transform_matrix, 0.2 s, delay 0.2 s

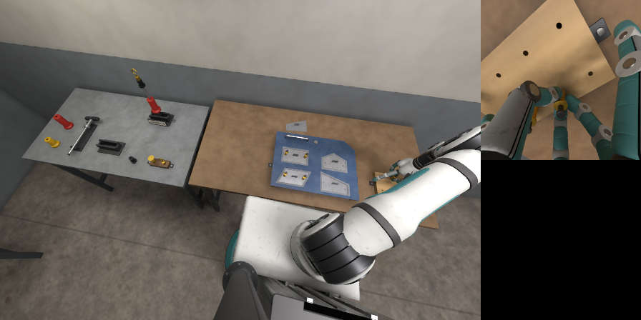R 500 -465 43, 0 0 -100, 100 4 0, 6, tips 0 -11 145, 94 -30 143, 7 8 146, -7 9 146, -98 -32 141. Base. Camera 4 197 922, 43 10 -90, 22 -98 0
matrix: -0.039 0.999 0.002 0.500 0.999 0.039 0.002 -0.465 0.002 0.002 -1.000 0.043; gripper: 0.006; thumb: 0.000 -0.011 0.145; index: 0.094 -0.030 0.143; middle: 0.007 0.008 0.146; ring: -0.007 0.009 0.146; little: -0.098 -0.032 0.141
base: 0.000 0.000 0.000

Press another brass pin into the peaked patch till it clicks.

matrix: -0.039 0.999 0.000 0.499 0.999 0.039 0.002 -0.464 0.002 0.000 -1.000 0.057; gripper: 0.023; thumb: 0.000 0.019 0.120; index: 0.090 -0.029 0.145; middle: -0.012 -0.016 0.122; ring: 0.012 -0.016 0.123; little: -0.096 -0.031 0.142
